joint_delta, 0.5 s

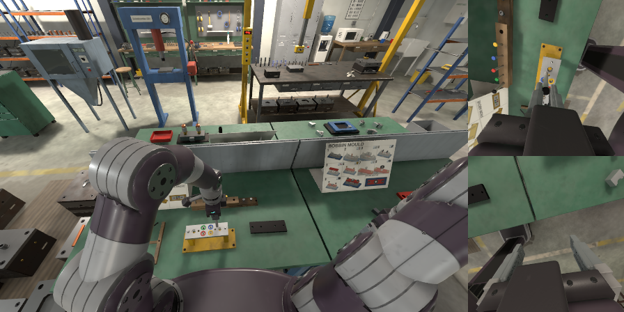R joints 60 15 19 106 0 40 -60, 239 -500 258, 0 0 -100, 0 -100 0, 94. L joints -23 8 24 116 1 31 -63, 343 64 238, 0 -1 -100, -100 -7 0, 16. Torso joints 828. Base. Camera 24 -3 859, 72 -1 -69, -2 -100 0

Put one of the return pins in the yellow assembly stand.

R500499500501500500500500 L476502508505501485522484 B500500500
